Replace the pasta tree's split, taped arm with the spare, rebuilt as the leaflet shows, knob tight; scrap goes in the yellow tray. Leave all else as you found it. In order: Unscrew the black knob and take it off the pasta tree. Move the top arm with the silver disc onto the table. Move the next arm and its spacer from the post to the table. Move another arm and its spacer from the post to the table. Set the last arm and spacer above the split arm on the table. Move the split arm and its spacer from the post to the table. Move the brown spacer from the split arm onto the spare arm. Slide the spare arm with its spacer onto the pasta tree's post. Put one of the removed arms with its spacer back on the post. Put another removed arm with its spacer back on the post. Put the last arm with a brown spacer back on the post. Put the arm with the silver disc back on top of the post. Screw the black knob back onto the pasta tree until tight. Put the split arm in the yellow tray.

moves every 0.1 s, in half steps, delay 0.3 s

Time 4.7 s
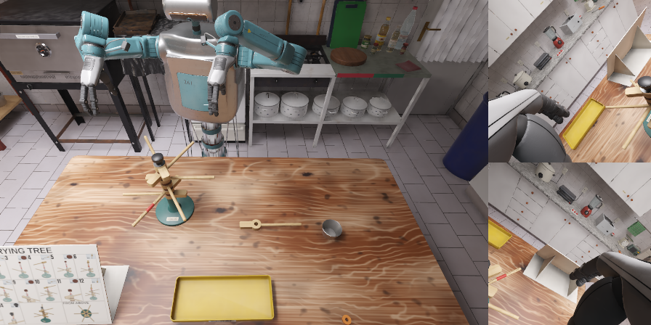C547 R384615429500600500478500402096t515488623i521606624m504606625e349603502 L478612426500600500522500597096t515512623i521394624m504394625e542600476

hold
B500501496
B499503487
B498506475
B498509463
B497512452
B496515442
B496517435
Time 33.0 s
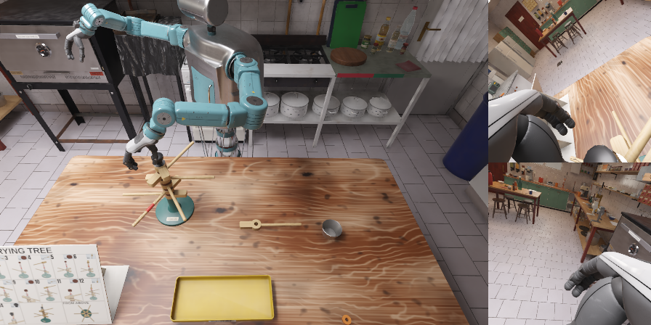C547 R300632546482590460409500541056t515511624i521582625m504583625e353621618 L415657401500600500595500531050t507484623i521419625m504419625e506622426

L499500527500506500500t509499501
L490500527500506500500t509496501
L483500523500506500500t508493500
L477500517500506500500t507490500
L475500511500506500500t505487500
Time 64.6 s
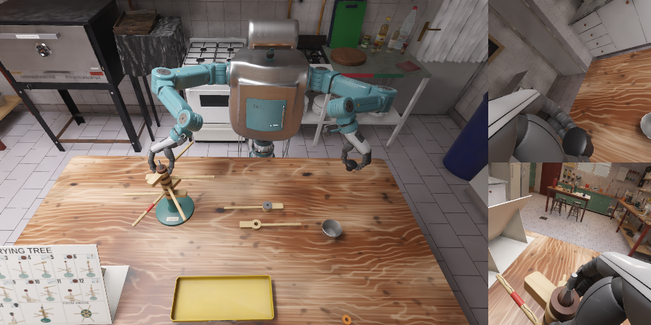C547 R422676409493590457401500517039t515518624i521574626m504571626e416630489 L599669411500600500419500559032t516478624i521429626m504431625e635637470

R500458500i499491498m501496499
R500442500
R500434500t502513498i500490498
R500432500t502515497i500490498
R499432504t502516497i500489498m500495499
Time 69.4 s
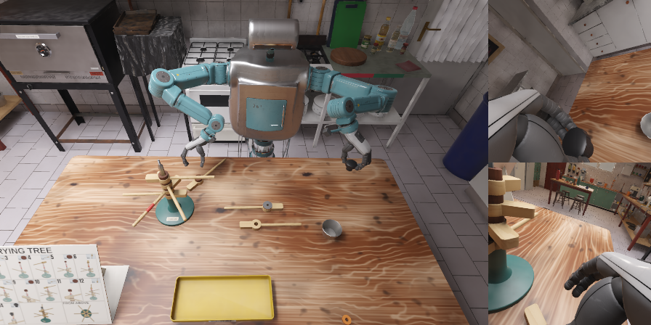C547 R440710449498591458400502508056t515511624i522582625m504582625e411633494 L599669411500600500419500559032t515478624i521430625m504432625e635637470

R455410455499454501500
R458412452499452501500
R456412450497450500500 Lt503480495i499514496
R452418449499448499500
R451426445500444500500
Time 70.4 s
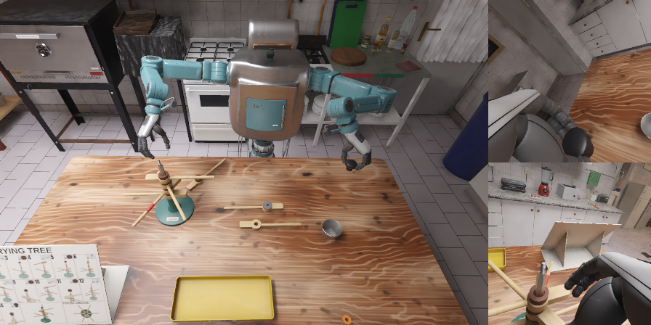C547 R417665423534590473435502424056t515511624i521582625m504582625e396633524 L599669411500600500419500559033t516478624i521430625m504432625e635637469

R477548472497466503500
R489530489
R497512497499496501500
hold
R500500500500500500500
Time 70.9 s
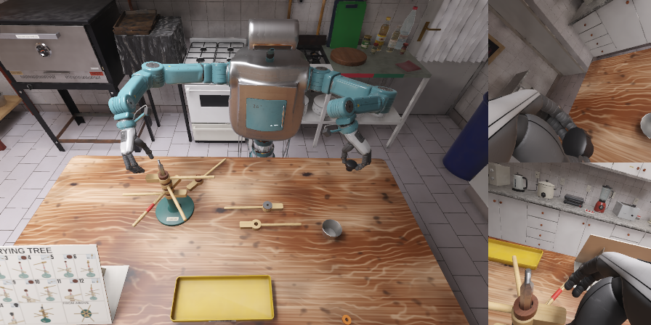C547 R407671411543590490476501403056t515511624i521582625m504582625e400635511 L599669411500600500419500559033t516478624i521430625m504432625e635638469

hold
R503502500
R517512497
R531526494e499498499
R542536492500498500500
R548538489
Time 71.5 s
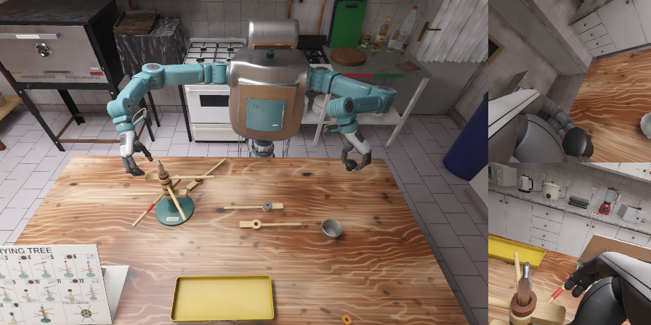C547 R407673411543590491478500402056t515511624i521582625m504582625e400636511 L599669411500600500419500559033t516478624i521430625m504432625e635637469

R544538490 L500502500
R537530492
R527522496
R517512497
R510506499
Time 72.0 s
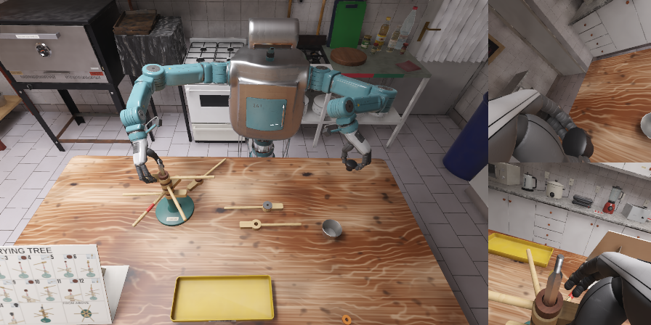C547 R418681409543590491479500402056t515511624i521582625m504582625e400637509 L599669411500600500419500559033t516478624i521430625m504432625e635637470

hold
hold
hold
Rt500507500i500495500m500495500
hold
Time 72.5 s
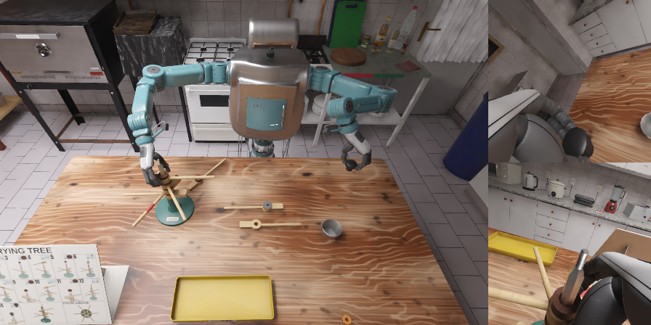C547 R422685408543590491479500402056t515511624i521582625m504582625e401637508 L599669411500600500419500559033t516478624i521430625m504432625e635637470

Ri500495500m500495500
Rt500504500i500495500m500495500
Rt500504500i500495500m500495500
Ri500495500m500495500
Rt499500500i500495500m500495500
Rt500502500i500498500m501500500
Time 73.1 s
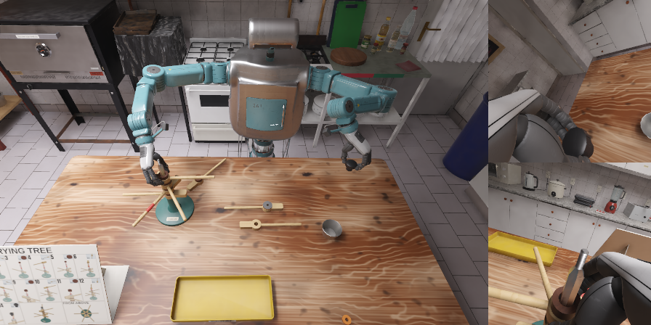C547 R422685408543590491479500402042t516518624i521576625m504575625e401637508 L599669411500600500419500559033t516478624i521430625m504432625e635637470

Rt500509498i499495499m500499499
Rt501516497i499492498m500497499
R500484500t501517497i499491498m500496499
R500454500i500489498m500494499
R500424500
R500410500e508464497
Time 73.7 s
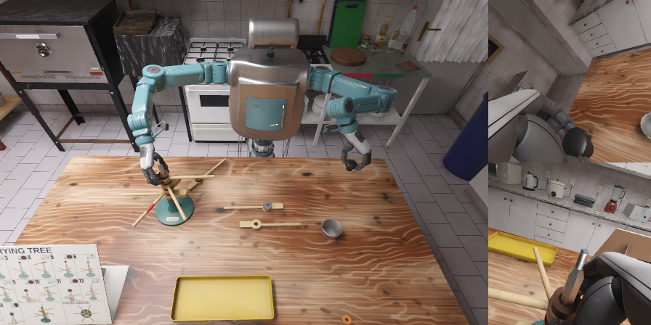C547 R422685408543590491479500402037t515521624i521573625m504573625e401637508 L599669411500600500419500559033t516478624i521430625m504432625e635637470

R500406500
R500404500
R510412513501494499500
R528432534501484499500
R548460554500476497500
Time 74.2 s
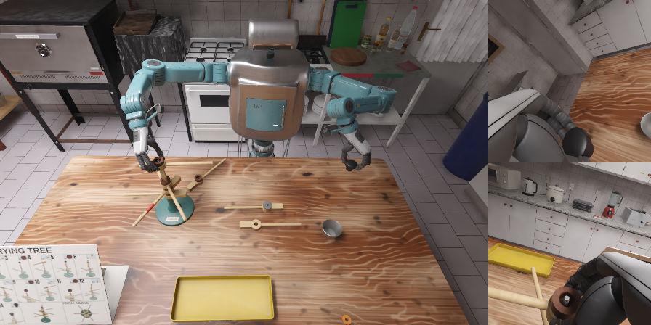C547 R422661408543590491479500402037t515521624i522573625m504572625e403629508 L599669411500600500419500559033t516478624i521430625m504432625e635638469

R562488571500470497500
R569520569500472497500
R573548554501478499500e484516530
R572570535501484499500
R569580524501488499500
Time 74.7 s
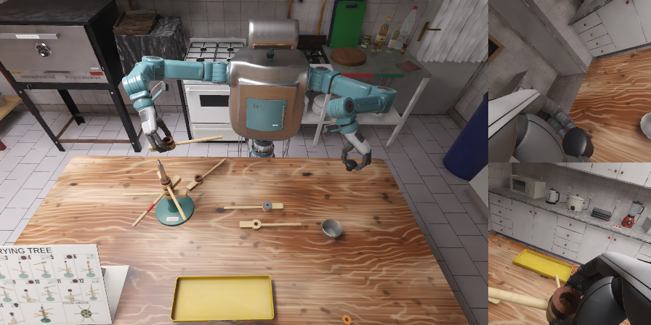C547 R433652421545589499497500400037t515521624i522573625m504572625e401628513 L599669411500600500419500559033t516478624i521430625m504432625e635637469

R564588516501492499500
R561590510
R558592504500498497500
R558594501e510510473
R557594500
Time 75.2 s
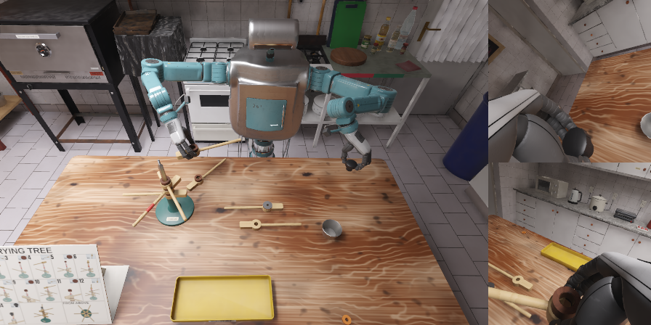C547 R453674429545589505509501400037t515521624i522573625m504572625e398634517 L599669411500600500419500559033t516478624i521430625m504432625e635637469

R557592500t502516497
R554594500
R555594499
R557594500
R557594500
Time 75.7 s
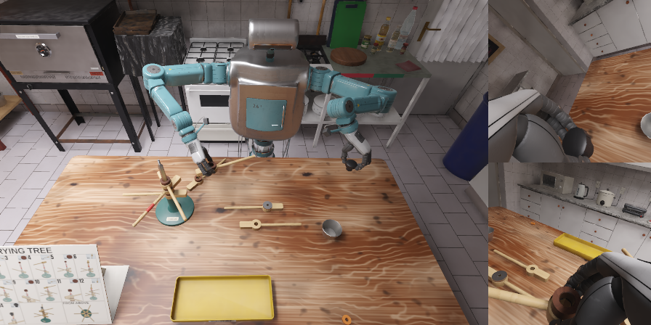C547 R467697429546589505510501400037t515521624i522573625m504572625e400637510 L599669411500600500419500559033t516478624i521430625m504432625e635637469

R551592500
R547592499
R535584499
R518570499
R506552497
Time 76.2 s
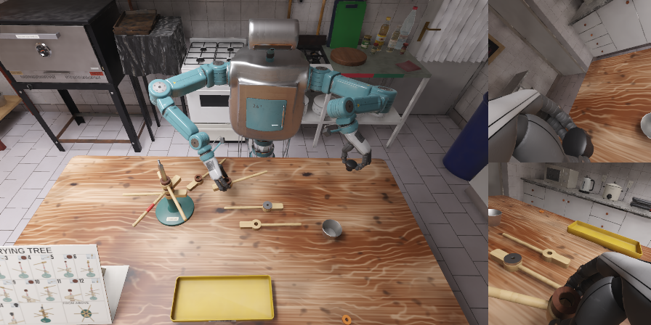C547 R482722429546589506510501401037t516521625i522573625m504572625e407648497 L599669411500600500419500559033t516478624i521430625m504432625e635637469

R501532499
R500516500
hold
hold
hold
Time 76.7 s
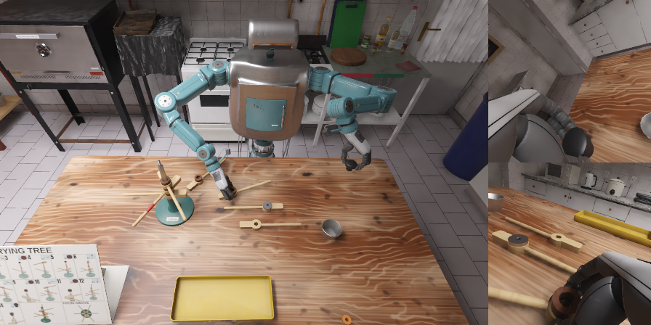C547 R486737429546589505510501400037t516521625i522573625m504572625e411662493 L599669411500600500419500559033t516478624i521430625m504432625e635637469

R500500500500498500500t501508498i499494499m500497499
Rt499500500i500499500m500499500
Rt500499500i500501500m500501500
Rt500499500i500502500m500502500
Rt500499500i500503500m500503500
R496496499t500498500i500503500m500503500
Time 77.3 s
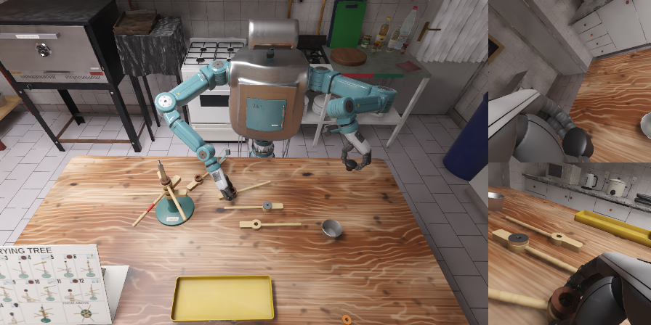C547 R486737429546589505510501401038t515520624i521573626m504572625e412662493 L599669411500600500419500559033t516478624i521430625m504432625e635637469

R479482499t500492500i500508500m500508500
R459466496500502500500t500493500i500506500e482456513
R442450496501510501500e473446524
R434436496501518501500e466452540
R434428496500530500500m501501500e463466551
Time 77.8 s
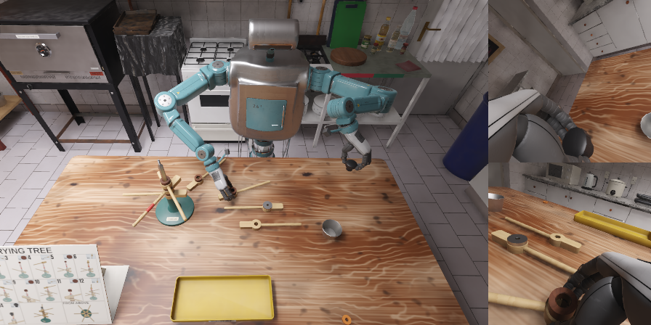C547 R484736429546589505510501401046t515516625i522578626m503577625e411660494 L599669411500600500419500559033t516478624i521430625m504432625e635637469

R435422497500542500500e466474554
R436418499501550501500
R436416496501552501500
R436418496501552501500
R435420497501550501500 Lt501480495
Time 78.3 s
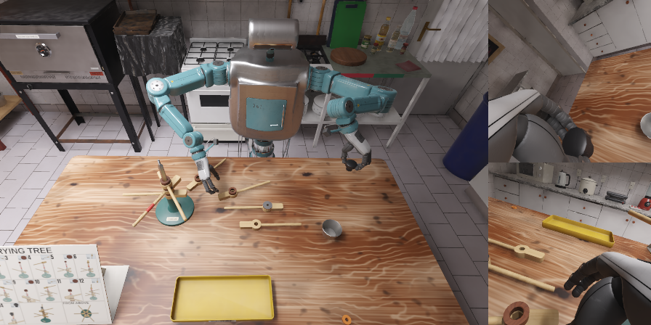C547 R467718427546589495488501401056t515511625i522582626m504582625e402649504 L599669411500600500419500559033t516478624i521430625m504432625e635637469

R431424496501552501500
R426428494501554501500
R424436494500554503500
R419442493500556503500
R412452491501556501500e504478493
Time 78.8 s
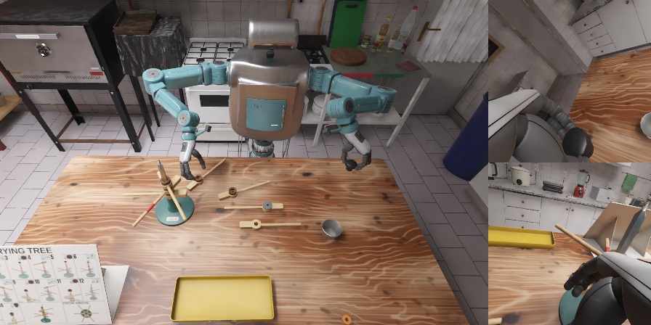C547 R449697426538589475443501418056t515511625i522582626m504582625e398644514 L599669411500600500419500559033t515478624i521430625m504432625e635637469

R409466491501554501500e506480492
R425480493501544501500
R443490494501532501500
R469498497501516501500
hold
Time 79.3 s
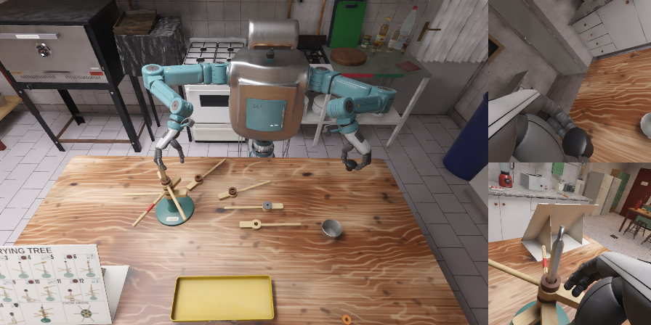C547 R426682423520590460410501456056t515511625i522582626m504582625e398639515 L599669411500600500419500559032t515478624i521430625m504432625e635638469

hold
hold
R506514483
R510528467
R513536456
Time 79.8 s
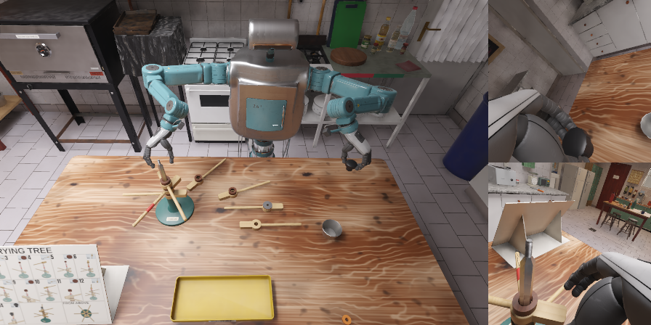C547 R418681423514590459405501469056t515511625i522582626m504582625e398639514 L599669411500600500419500559032t515478624i521430625m504432625e635638469

R513538456
R513536459
R510530465
R509522475
R504514484
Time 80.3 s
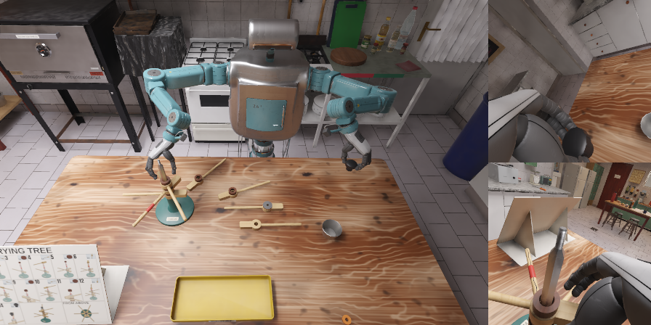C547 R420689414514590459405501469056t515511625i522582626m504582625e402640506 L599669411500600500419500559032t515478624i521430625m504432625e635638469

R501506493
hold
hold
Rt500503500i499497500m500497500
Rt500505500i499495500m500495500 Lt503480495
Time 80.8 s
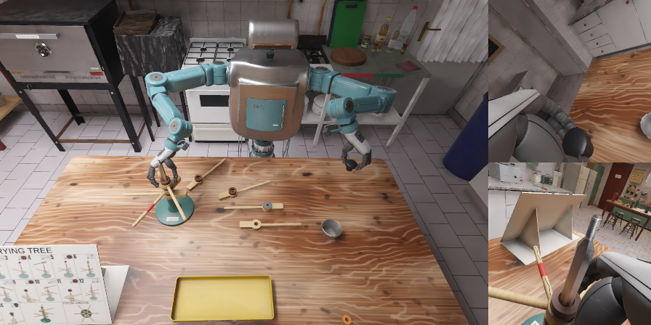C547 R422693408514590459405501469056t515511625i522582626m504582625e405641500 L599669411500600500419500559032t515478624i521430625m504432625e635638469

hold
Rt500505500i500495500m500495500
Rt500504500i500494500m500495500
Rt500504500i500494500m500495500
Rt500504500i500494500m500495500
Rt500504500i500499500m500495500
Rt500499500m500495500
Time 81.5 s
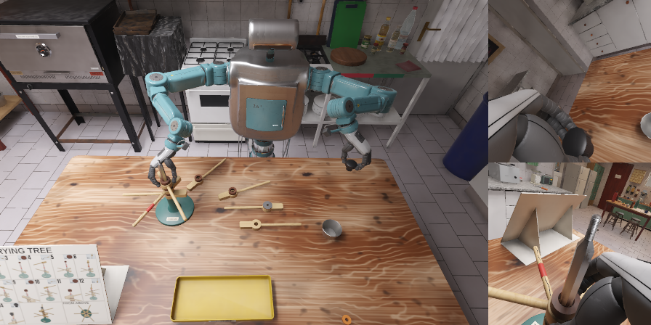C547 R422693408514590459405501469042t515517625i521574626m505575625e405641500 L599669411500600500419500559033t516478624i521430625m504432625e635638469

Rt500506499i500494499m500499500
Rt500512498i500490498m500498499
hold
R503496500t501513498i500490498m500496499
R503470500
R501440499i499489498m500495499
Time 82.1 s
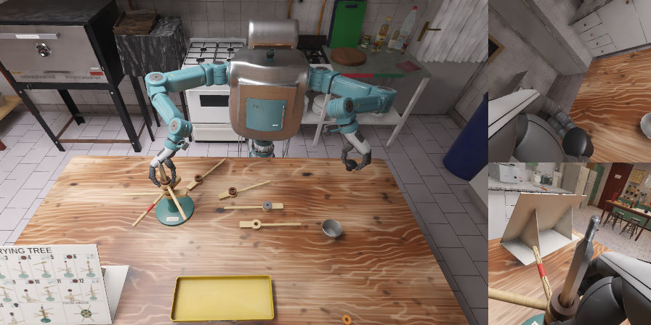C547 R422693408514590459405501469038t515519625i521572626m504572626e405641500 L599669411500600500419500559033t516478624i521430625m504432625e635638469

R501420501t502514497i499488497m500495498
R500412500t502516497i499487497m500494498e503464503
R500408500t502517497e506460503
R503408500
R501408501
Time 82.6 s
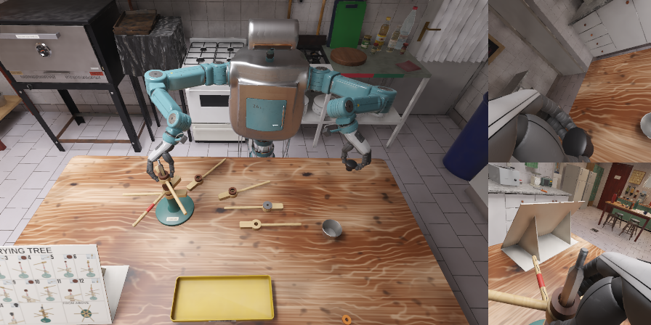C547 R422683408514590458405501469037t515520624i521572626m504571626e405638501 L599669411500600500419500559033t516478624i521430625m504432625e635638469

R504410499500498500500
R518412487499496501500
R537424475500494500500
R558452459500492500500
R569486451500488500500
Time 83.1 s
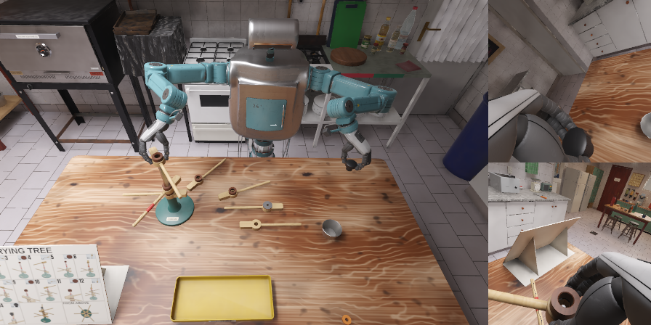C547 R422658408514590459405501469036t515520625i521572626m504571625e407628501 L599669411500600500419500559033t516478624i521430625m504432625e635637469

R567530451500486500500
R555566459497486500500
R547586468497488500500
R541594473499488499500e507532479
R535596476499488499500
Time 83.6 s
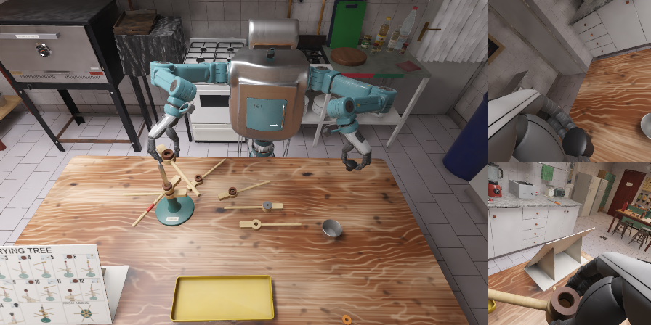C547 R437650398518590460408501460036t515520625i521572626m504571625e417624490 L599669411500600500419500559033t516478624i521430625m504432625e635637469

R531596477499488499500
R531598477499490499500
R531598477499490499500
R530598479500490500500
R530598479500488500500
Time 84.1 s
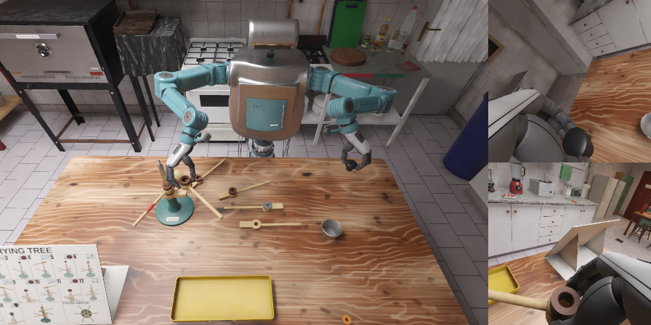C547 R448675390523590462413501450036t515520625i521572626m504571625e420633484 L599669411500600500419500559033t516478624i521430625m504432625e635637469

R530598479499488499500
R530598479499490499500
R531598480497490500500
R531598477497490500500
R528596480499490499500
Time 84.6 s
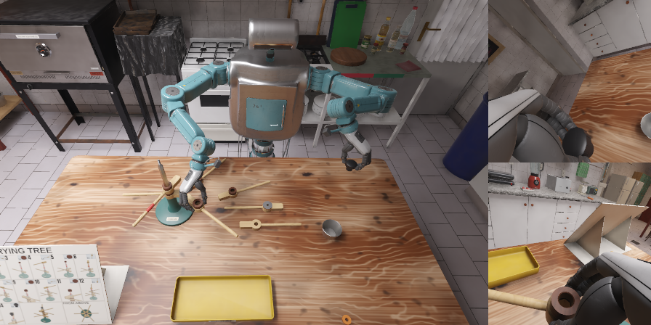C547 R457704384528589464420501441036t515520625i521572626m504571625e428649477 L599669411500600500419500559033t516478624i521430625m504432625e635637469

R523590483500492500500
R513576490 Lt501479495
R507560496497498500500
R501540499
R500522500
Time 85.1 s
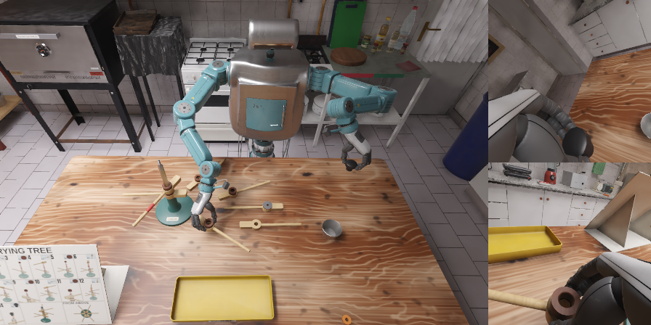C547 R465730379531589467425501434036t515520625i521572626m504571625e439663473 L599669411500600500419500559033t516478624i521430625m504432625e635637469

R500510500
hold
hold
Rt502513498i500490498m500497499
R500500500500498500500t501504500i500497500m500499500
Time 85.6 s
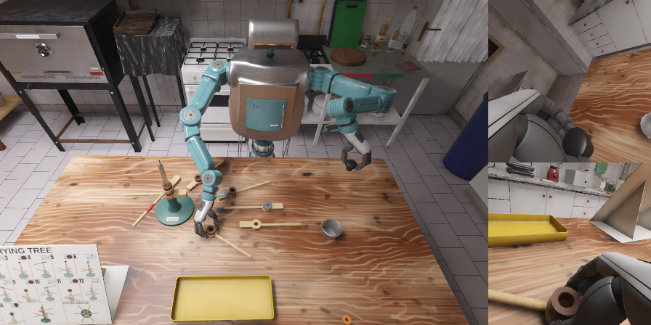C547 R465738379531589466425501434036t515520625i521572626m504571625e441667473 L599669411500600500419500559032t515478624i521430625m504432625e635637469

Rt500499500i500501500m500501500
Rt500499500i500501500
Rt500499500i500502500m500503500
R496498501t500498500i500503500m500503500
R486484514t500495499i500506499m500507500
R475464531500502500500t500493499i500509499m500510500
